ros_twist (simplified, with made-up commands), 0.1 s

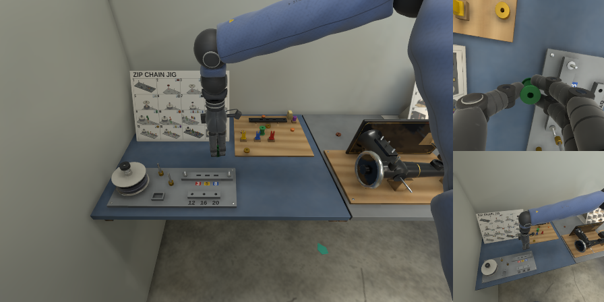R 703 -28 85, -1 -1 -100, -100 0 1, 9, tips 0 -18 176, 15 13 178, -15 15 178. Base. Head -5 43. Camera 139 -12 596, 73 -6 -68, -9 -100 0

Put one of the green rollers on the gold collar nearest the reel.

twist: {linear: {x: -0.045, y: 0.232, z: 0.026}, angular: {x: 0.00, y: 0.08, z: 0.11}}
gripper: {position: 0.000}
thumb: {thumb_x: 0.000, thumb_y: 0.000, thumb_z: 0.000}
index: {index_x: 0.000, index_y: 0.000, index_z: 0.000}
middle: {middle_x: 0.000, middle_y: 0.000, middle_z: 0.000}
cmd_vel: {linear: {x: 0.000, y: 0.000}, angular: {z: 0.00}}
head: {pan: 0.00, tilt: 0.00}
